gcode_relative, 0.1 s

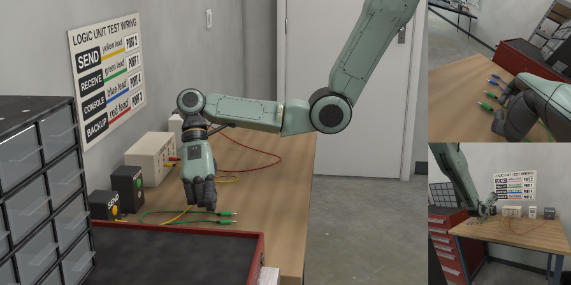R 420 323 885, -14 -7 -99, -50 87 1, 4, tips 22 39 129, 24 73 131, 8 52 89, -13 48 80. Base. Camera -229 1215 1438, 55 -77 -33, -82 -57 -4

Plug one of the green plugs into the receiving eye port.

G91 G1 X-0.8 Y0.0 Z-7.0 A-0.2 B-0.1 C0.0 S4.3
